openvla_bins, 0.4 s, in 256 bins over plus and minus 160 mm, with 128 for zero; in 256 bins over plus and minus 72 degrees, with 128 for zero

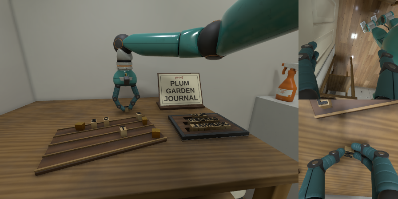R -94 28 525, -1 96 28, -96 8 -28, 15, tips 0 -16 145, 12 14 146, -12 18 147. L -301 3 -284, -1 96 27, 96 -7 26, 126, tips 0 75 145, 12 -74 147, -12 -74 147. Base. Head -46 16. Camera 201, 0 -96 -27

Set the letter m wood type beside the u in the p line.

148 103 113 126 141 131 1 128 128 128 128 128 128 128 128 128 128 128 128 128 128 128 255 128 128 128 128 128 128 128 128 128 128 128 128 128 128
